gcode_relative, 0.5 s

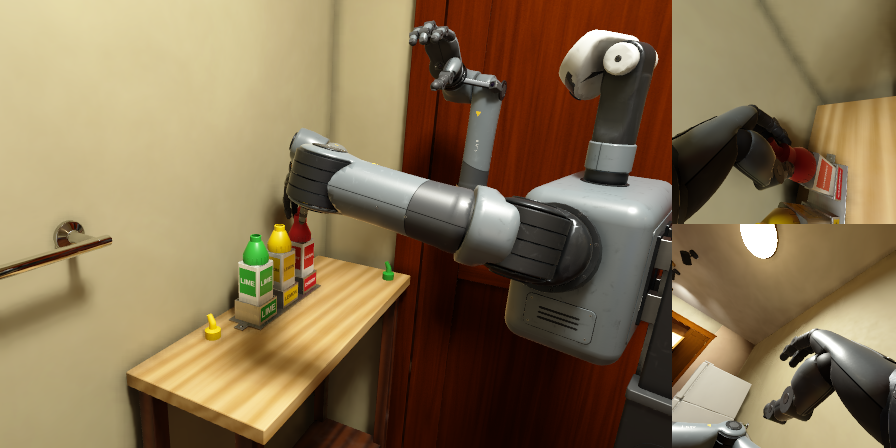R 363 19 573, -18 93 -32, 6 33 94, 68, tips 17 4 124, 27 89 125, 6 89 125, -16 89 121. L 698 21 202, 5 -1 -100, -84 54 -5, 23, tips 14 -29 122, 25 -67 124, 6 -70 124, -14 -63 121. Base. Camera -113 829 521, 63 -73 -28, -75 -66 4

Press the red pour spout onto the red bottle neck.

T1 G91 G1 X6.0 Y-1.1 Z-0.1 A0.0 B0.2 C0.0 S68.9
T2 G91 G1 X0.4 Y-0.1 Z14.5 A0.0 B0.0 C0.0 S7.9
T2 M100 (thumb) -0.5 2.3 2.4
T2 M100 (index) 0.0 -1.6 0.8
